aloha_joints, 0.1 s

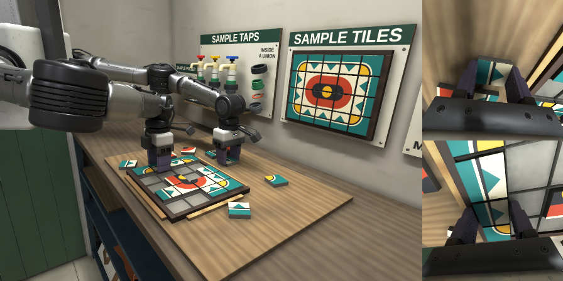R joints 89 38 -104 119 83 -78 47, 428 -130 40, -1 -1 -100, 57 -82 0, 55. L joints 85 -8 -103 40 96 -79 -6, 644 -62 32, 0 0 -100, -81 -59 0, 47. Torso joints 243. Base. Camera 556 -833 352, 4 95 -32, 100 -3 2
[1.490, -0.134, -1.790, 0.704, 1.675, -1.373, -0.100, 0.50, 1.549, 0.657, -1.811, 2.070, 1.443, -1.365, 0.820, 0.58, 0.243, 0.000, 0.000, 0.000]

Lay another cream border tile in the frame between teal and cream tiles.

[1.490, -0.133, -1.790, 0.705, 1.675, -1.374, -0.100, 0.41, 1.547, 0.657, -1.812, 2.070, 1.440, -1.363, 0.821, 0.66, 0.243, 0.000, 0.000, 0.000]
